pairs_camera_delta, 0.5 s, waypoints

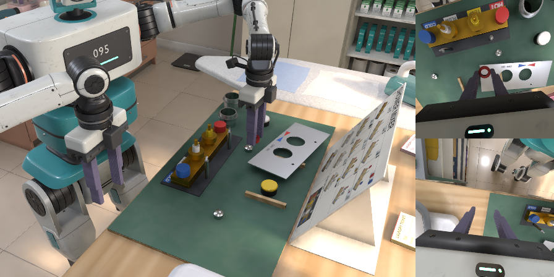R -211 104 877, -1 82 57, 44 -51 74, 56. L 129 -5 1139, 1 82 57, 52 -49 70, 35. Base. Camera 762, 0 -82 -57

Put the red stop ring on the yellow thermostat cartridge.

R: position x=+1 y=+0 z=+0 rotation rx=-0.1 ry=+0.0 rz=+0.0 | L: position x=-110 y=-52 z=+40 rotation rx=+0.5 ry=-4.1 rz=-2.1 grip=-35 | base forward=+0 left=+0 turn_left=+0.0
